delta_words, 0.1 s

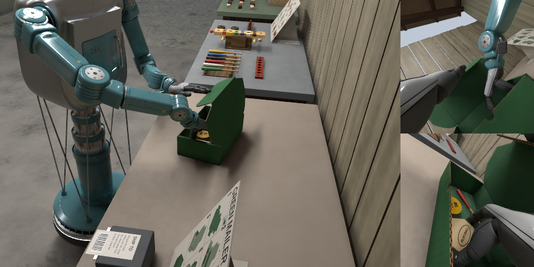R 30 760 1126, 1 100 0, 86 -1 51, 85, tips 15 -3 125, 21 94 127, 4 101 125. L 2 653 1225, 61 63 -49, -48 78 41, 27, tips 56 -104 74, 27 -143 98, 8 -149 107. Base. Camera 777, 1 53 85, 100 -3 0

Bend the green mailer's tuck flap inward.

R left 3 down 12 near 2 tipleft 1 close 15t500506501i500499500m500496501 L left 2 down 18 away 4 ccw 1 tipleft 1 close 1t500500500i500500500m495503502 B500500500
